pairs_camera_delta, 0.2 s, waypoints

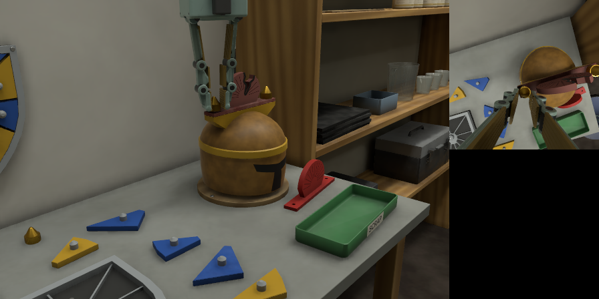R -19 -109 901, 2 95 32, 94 -13 32, 27. Camera 420, -3 -95 -32

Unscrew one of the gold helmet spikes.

position x=-1 y=+0 z=+0 rotation rx=+0.1 ry=+2.9 rz=+0.9 grip=+6
